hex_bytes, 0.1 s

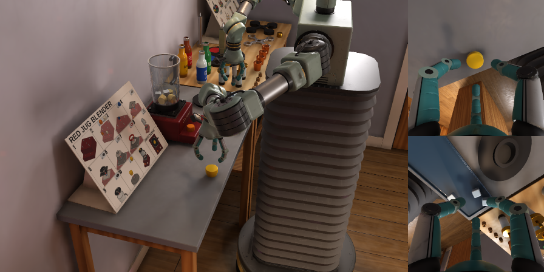R 127 964 1882, 0 100 0, -6 0 100, 46, tips 0 -31 146, 27 15 146, -27 15 146. L 28 994 1358, 0 100 0, 23 0 97, 64, tips 0 40 146, 35 -20 147, -34 -20 146. Base. Camera 1084, 0 56 83, 100 0 0

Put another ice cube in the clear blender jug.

7FF805862800800800AD48008008008008008008008008008008008008008008008D5800800800800800800800800800800800800
